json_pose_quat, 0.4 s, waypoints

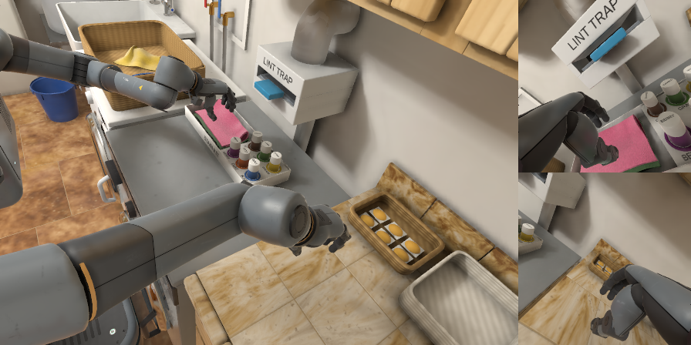R 570 -460 173, 14 1 -99, 99 0 14, 44, tips 17 16 124, 26 77 125, 6 77 124, -15 77 121. L 642 65 128, 27 6 -96, -95 -17 -28, 44, tips 17 -16 124, 26 -77 125, 6 -77 124, -15 -77 121. Base. Camera 254 -660 668, 45 57 -69, 85 -52 13
{"right": {"position": [0.570, -0.460, 0.173], "rotation": [0.046, 0.707, 0.704, 0.051], "gripper": 0.044, "thumb": [0.017, 0.016, 0.124], "index": [0.026, 0.077, 0.125], "middle": [0.006, 0.077, 0.124], "ring": [-0.015, 0.077, 0.121]}, "left": {"position": [0.642, 0.065, 0.128], "rotation": [0.110, -0.761, 0.633, -0.086], "gripper": 0.044, "thumb": [0.017, -0.016, 0.124], "index": [0.026, -0.077, 0.125], "middle": [0.006, -0.077, 0.124], "ring": [-0.015, -0.077, 0.121]}, "base": [0.000, 0.000, 0.000]}

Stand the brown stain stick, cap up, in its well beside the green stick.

{"right": {"position": [0.570, -0.460, 0.172], "index": [0.027, 0.077, 0.125], "ring": [-0.015, 0.076, 0.121]}, "left": {"position": [0.560, 0.184, 0.139], "rotation": [0.070, -0.664, 0.742, -0.067], "thumb": [0.017, -0.017, 0.124], "index": [0.027, -0.076, 0.125]}}
